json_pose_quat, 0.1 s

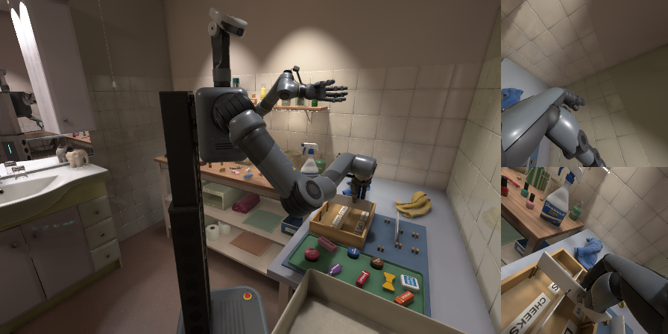R 596 -62 109, 5 5 -100, 56 83 7, 0, tips 17 40 123, 24 55 125, 6 53 124, -13 50 121. L 532 66 567, 59 -79 14, -79 -54 30, 96, tips 17 13 122, 29 -106 123, 6 -107 125, -18 -107 121. Base. Camera 32 -875 552, 13 94 -32, 99 -14 -1
{"right": {"position": [0.596, -0.062, 0.109], "rotation": [0.018, 0.293, 0.956, 0.032], "gripper": 0.000, "thumb": [0.017, 0.040, 0.123], "index": [0.024, 0.055, 0.125], "middle": [0.006, 0.053, 0.124], "ring": [-0.013, 0.050, 0.121]}, "left": {"position": [0.532, 0.066, 0.567], "rotation": [0.437, 0.625, -0.200, 0.615], "gripper": 0.096, "thumb": [0.017, 0.013, 0.122], "index": [0.029, -0.106, 0.123], "middle": [0.006, -0.107, 0.125], "ring": [-0.018, -0.107, 0.121]}, "base": [0.000, 0.000, 0.000]}

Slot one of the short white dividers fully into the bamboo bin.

{"right": {"position": [0.596, -0.062, 0.104], "thumb": [0.022, 0.074, 0.105], "index": [0.022, 0.031, 0.113], "middle": [0.006, 0.045, 0.120], "ring": [-0.012, 0.044, 0.118]}, "left": {"position": [0.532, 0.066, 0.568]}}
